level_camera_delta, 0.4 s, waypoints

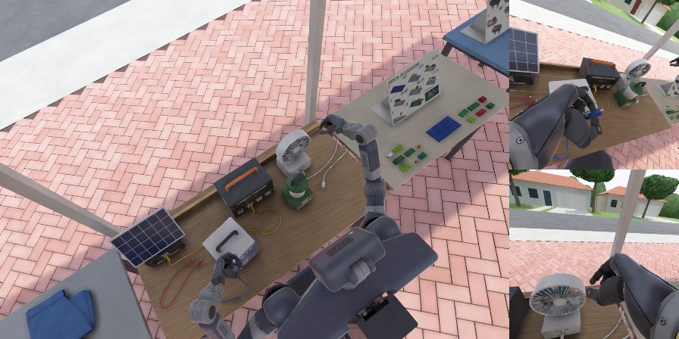R 177 1057 782, -57 81 15, -10 -25 96, 0, tips 15 35 125, 16 58 125, 6 43 74, -10 40 66, -22 39 60. L -192 1080 209, 73 58 36, 56 -20 -80, 0, tips 18 -36 106, 20 -55 109, 7 -45 63, -10 -43 56, -22 -42 51. Base. Camera 1426, -11 87 49, 99 13 0

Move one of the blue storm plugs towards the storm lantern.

R500500500500500500501t500500500i500500500m500500500r500500500l500500500 L594612563476523515501t502485491i501514492m500500501r500501500l501501501 B500500500
